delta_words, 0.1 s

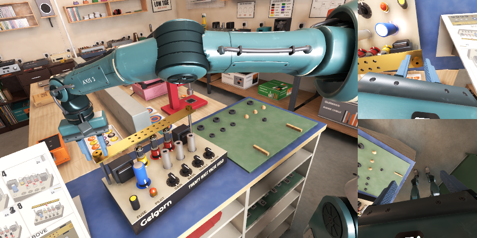R 622 218 753, 0 100 0, 98 0 -21, 110. L -281 352 436, -1 100 0, -95 -1 -32, 35. Base. Camera 542, -6 52 85, 99 12 0

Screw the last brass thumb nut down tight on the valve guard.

R right 0 L right 0 ccw 24 tipright 1 B500500500
